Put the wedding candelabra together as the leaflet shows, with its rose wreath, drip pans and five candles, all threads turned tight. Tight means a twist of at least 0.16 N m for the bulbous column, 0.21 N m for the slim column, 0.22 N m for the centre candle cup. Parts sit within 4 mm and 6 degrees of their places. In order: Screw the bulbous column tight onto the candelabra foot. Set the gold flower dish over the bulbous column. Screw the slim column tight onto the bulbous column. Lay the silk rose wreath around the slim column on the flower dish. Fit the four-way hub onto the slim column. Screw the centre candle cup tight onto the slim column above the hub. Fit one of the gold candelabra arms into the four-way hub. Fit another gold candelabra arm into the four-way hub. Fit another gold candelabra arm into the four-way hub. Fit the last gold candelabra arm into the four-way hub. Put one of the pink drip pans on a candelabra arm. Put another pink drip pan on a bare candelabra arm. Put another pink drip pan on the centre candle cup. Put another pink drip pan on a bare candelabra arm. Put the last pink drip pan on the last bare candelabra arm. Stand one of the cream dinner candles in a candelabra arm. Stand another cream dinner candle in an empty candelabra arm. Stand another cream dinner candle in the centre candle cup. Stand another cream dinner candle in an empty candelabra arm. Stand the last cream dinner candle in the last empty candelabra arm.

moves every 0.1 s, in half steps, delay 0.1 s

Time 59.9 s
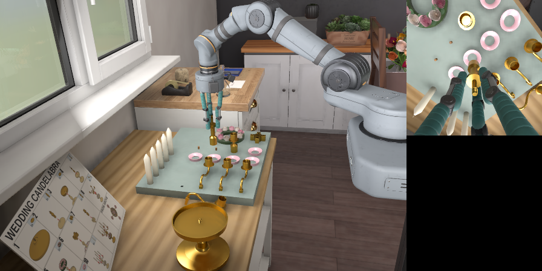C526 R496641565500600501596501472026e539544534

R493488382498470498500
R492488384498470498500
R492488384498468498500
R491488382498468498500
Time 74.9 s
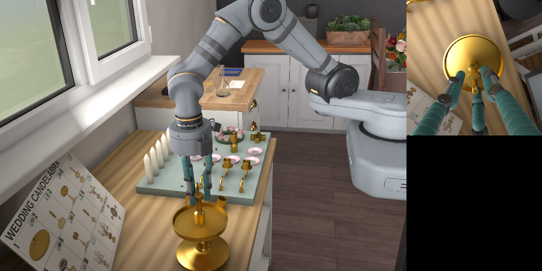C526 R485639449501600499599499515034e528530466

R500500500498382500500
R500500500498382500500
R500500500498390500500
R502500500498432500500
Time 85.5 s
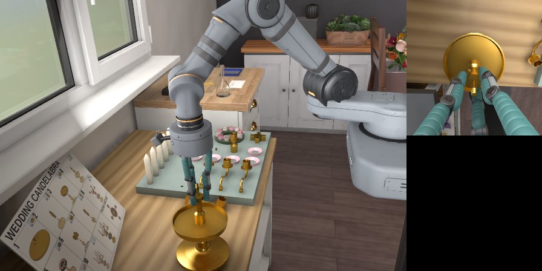C526 R485640449501600499448501585029e527528463

R500500500498406500500
R500500500498390500500
R500500500498386500500
R500500500498386500500
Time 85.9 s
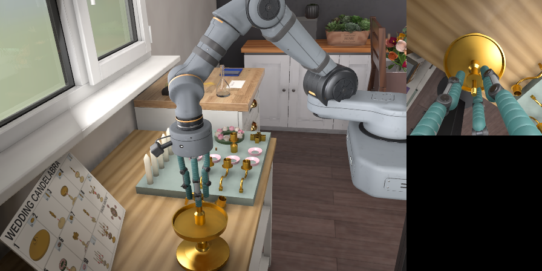C526 R485640449501600500405501532034e527528464

R500500500498388500500
R500500500498388500500
R500500500498388500500
R500500500498388500500
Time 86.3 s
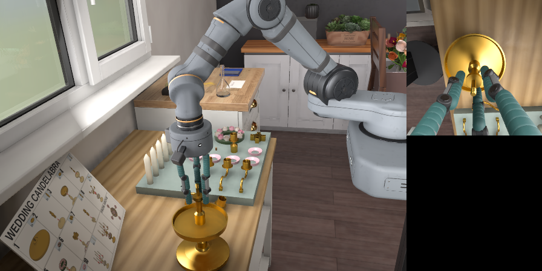C526 R485640449501600500414501449034e527528464

R500500500498388500500
R500500500498386500500
R500500500498386498500
R500500500498388498500
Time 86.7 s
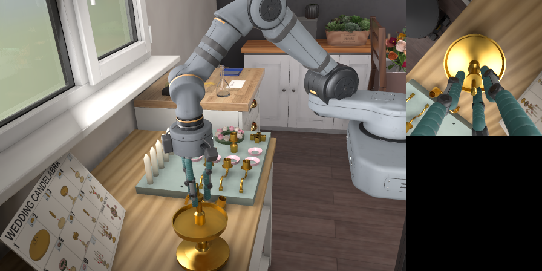C526 R485640449501600500483500402034e528529465

R500500500496388501500e504508510
R500500500496388501500
R500500502498388500500
R500500500498388500500
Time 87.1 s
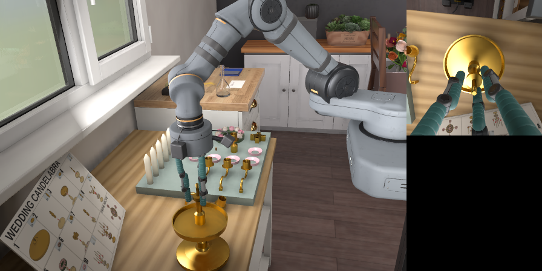C526 R485639449501600499563499422034e528530466

R500502498498388500500
R500500500498388500500
R500500500498386500500
R500500500498386500500
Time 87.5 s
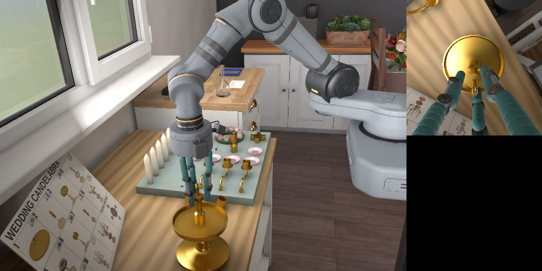C526 R485640449501600499600499496034e528530466

R500500500498388500500
R500500500498388500500
R500500500498396500500
R500500500498434500500
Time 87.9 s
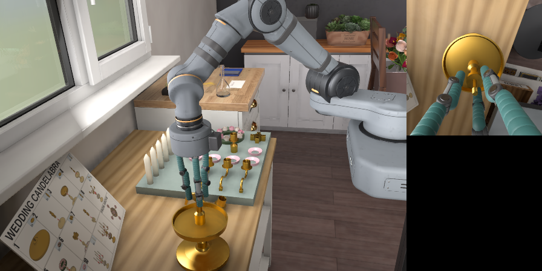C526 R485640449502600499569499573034e528531466

hold
hold
hold
R500500500500508500480
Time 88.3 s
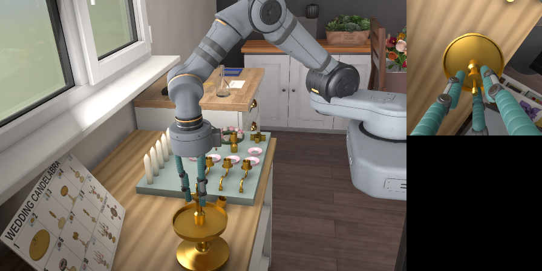C526 R485640449502600499554500584034e528531466

R500500500500522500500
R500500500502556500500
R500500500502590500500
R500500500502606500500
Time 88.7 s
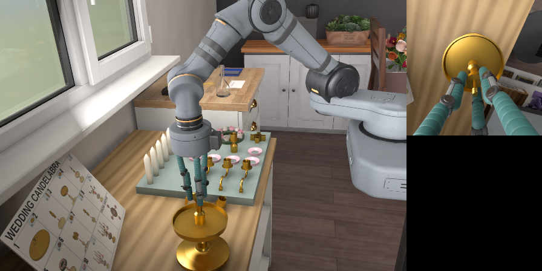C526 R485640449501600499576499565027e528531466

R500500500502608500500
R500500500504608499500e500504498
R500500500504608497500
R500500500502608498500
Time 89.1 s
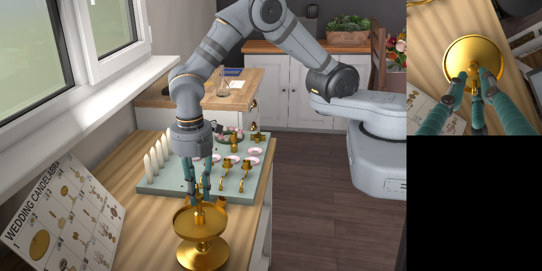C526 R485640449501600499599499488026e528530466

R500500500502608500500
R500500500502608500500
R500500500502608498500
R500500500504608497500
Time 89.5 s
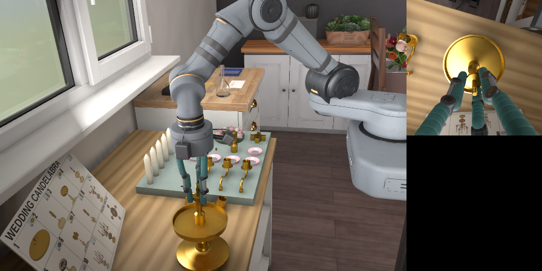C526 R485640449500600499559499419026e529530466

R500500500504608497500
R500500500502608498500
R500500500502608500500
R500500500504608497500
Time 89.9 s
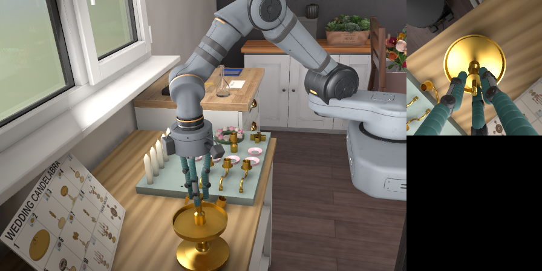C526 R485640449500600499481499402026e528529465

R498500500504608497500
R500500500504608499500e502502500
R500500500502606500500
R500500500502594500500
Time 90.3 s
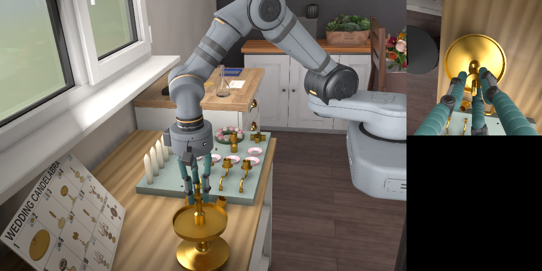C526 R485640449501600500416501446026e528529465

R500500498502580500500
R500500500502570500500
R500500500502562498500
R500500500502552498500
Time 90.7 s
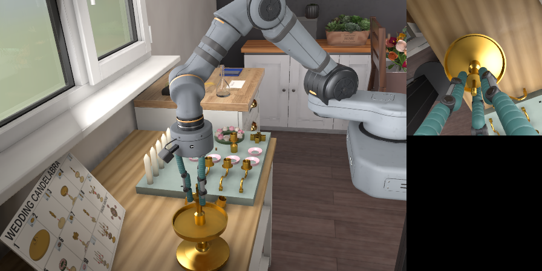C526 R485640449501600499400501503026e528529465

R500500500502544500500
R500500500502536500500
R500500500502528500500
R500500500502516500500
